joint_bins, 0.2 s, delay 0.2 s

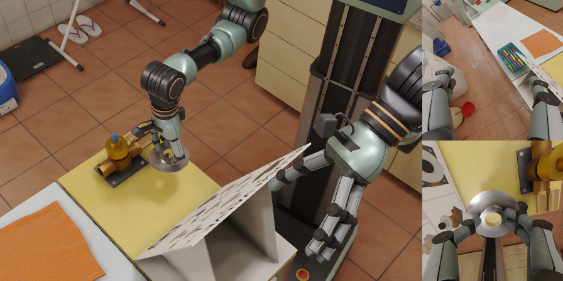R joints -3 1 104 1 -101 112, 403 -241 135, 1 0 -100, -37 -93 0, 39, tips 0 -28 145, 12 28 146, -12 28 147. L joints 26 -7 123 10 -102 49, 591 154 484, 70 -28 -66, -60 -72 -34, 126, tips 0 75 145, 12 -74 147, -12 -74 147. Torso joints 931. Base. Camera 938 245 1036, -53 -36 -77, -57 82 1

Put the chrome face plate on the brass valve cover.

134 158 122 159 129 136 48 128 128 128 128 128 128 128 128 128 128 128 128 128 128 128 255 128 128 128 128 128 128 128 128 128 128 128 128 128
